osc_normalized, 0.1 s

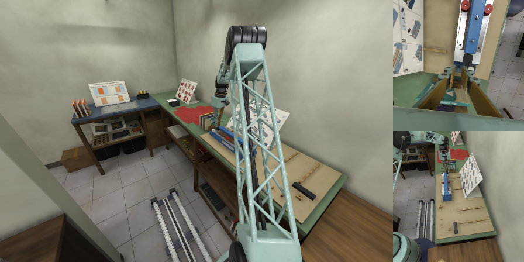R 788 -513 110, 0 0 -100, 1 100 0, 21. Base. Camera 56 162 648, 72 -45 -53, -53 -85 0

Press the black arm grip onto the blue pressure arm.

[-0.055, 0.003, 0.087, 0.000, 0.000, 0.000, 0.50, 0.000, 0.000, 0.000]
